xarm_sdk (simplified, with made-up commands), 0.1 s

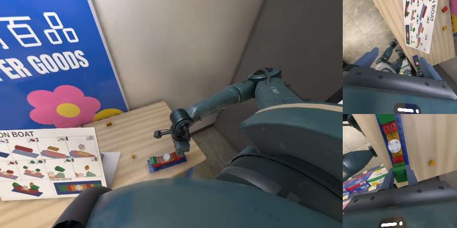R 300 -212 86, 1 -1 -100, 96 -27 1, 31. L 355 268 522, 0 1 -100, 65 -76 -1, 110. Base. Head -33 45. Camera 98 -44 579, 60 -39 -70, -54 -84 0
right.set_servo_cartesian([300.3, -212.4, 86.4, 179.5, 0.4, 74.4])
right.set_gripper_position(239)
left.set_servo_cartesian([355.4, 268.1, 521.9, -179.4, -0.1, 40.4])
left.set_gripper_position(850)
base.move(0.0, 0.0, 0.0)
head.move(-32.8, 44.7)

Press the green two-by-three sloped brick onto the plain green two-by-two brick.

right.set_servo_cartesian([299.8, -211.9, 85.8, 179.7, 0.3, 74.6])
right.set_gripper_position(0)
left.set_servo_cartesian([355.4, 268.1, 521.9, -179.5, -0.1, 40.4])
base.move(0.0, 0.1, 0.0)
head.move(-32.7, 44.7)
